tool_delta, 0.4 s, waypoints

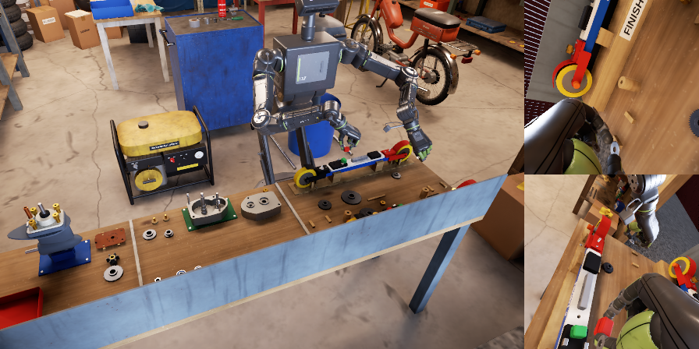R 382 912 1296, 0 100 0, 99 0 12, 9, tips 19 29 124, 18 61 126, 7 45 63, -10 43 56, -22 42 51. L 727 983 1320, 42 91 7, -16 0 99, 6, tips 18 -31 107, 18 -61 108, 6 -44 67, -10 -42 60, -21 -40 54. Base. Camera 1089, 1 64 77, 100 -1 0

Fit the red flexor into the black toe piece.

R501477519500500569491t501521493i501479492m500499500r500500500l500500500 L500500499500500500497t500499499i500504498m500500500r500500500l500500499 B500500500
